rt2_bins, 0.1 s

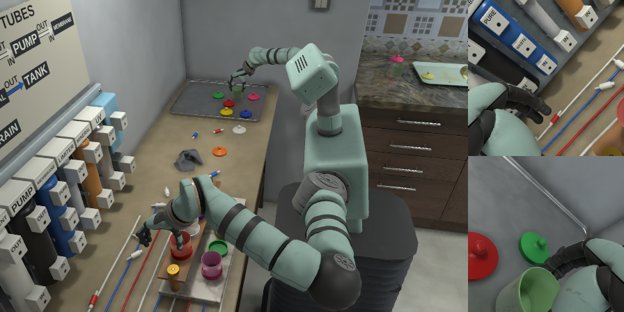R 463 -716 916, 0 0 -100, 97 -26 0, 46, tips 12 9 105, 20 68 105, 6 68 105. L 439 398 1063, 0 0 -100, -100 4 0, 64, tips 13 -1 105, 20 -77 105, 5 -78 105. Base. Camera 176 934 1727, 15 -80 -59, -98 -18 0

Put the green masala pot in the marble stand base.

0 128 139 134 128 128 137 155 128 128 128 128 128 128 128 128 128 128 128 128 128 128 128 51 128 128 128 128 128 128 128 128 128 128 128 128
